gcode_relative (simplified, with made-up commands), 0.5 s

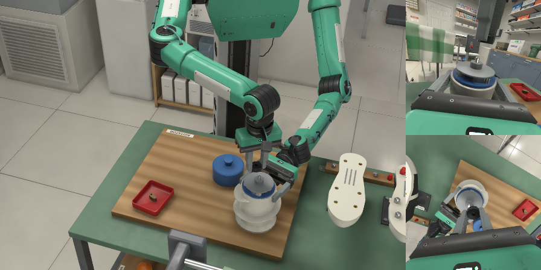R 779 -126 237, 0 0 -100, 14 -99 0, 29. L 778 -111 142, 68 -73 0, -73 -68 0, 98. Base. Camera 1753 -401 1184, -76 10 -64, 14 99 -1

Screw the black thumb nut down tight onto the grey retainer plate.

T1 G91 G1 X1.1 Y10.6 Z-20.4 A0.4 B0.0 C6.1 S19.1
T2 G91 G1 X0.0 Y0.0 Z0.0 A0.0 B0.0 C0.0 S80.0
